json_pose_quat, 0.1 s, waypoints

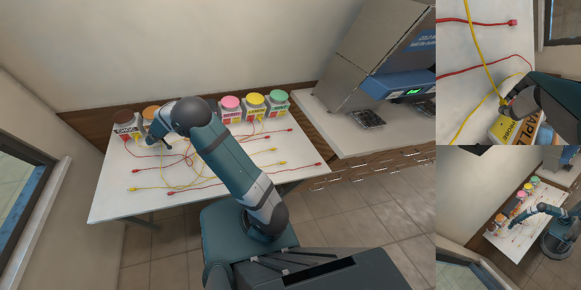R 591 385 48, 61 -23 -75, 1 96 -29, 2, tips 16 35 124, 16 59 126, 7 45 62. Base. Head -12 55. Camera 11 158 733, 56 -12 -82, -21 -98 0
{"arm": {"position": [0.591, 0.385, 0.048], "rotation": [0.321, -0.043, 0.936, -0.140], "gripper": 0.002, "thumb": [0.016, 0.035, 0.124], "index": [0.016, 0.059, 0.126], "middle": [0.007, 0.045, 0.062]}, "base": [0.000, 0.000, 0.000], "head": [-0.211, 0.959]}

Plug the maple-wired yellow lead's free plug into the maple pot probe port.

{"arm": {"position": [0.600, 0.384, 0.038], "rotation": [0.320, -0.046, 0.935, -0.144], "gripper": 0.000, "thumb": [0.017, 0.050, 0.119], "index": [0.019, 0.042, 0.120], "middle": [0.007, 0.045, 0.063]}, "base": [0.000, 0.000, 0.001], "head": [-0.208, 0.957]}
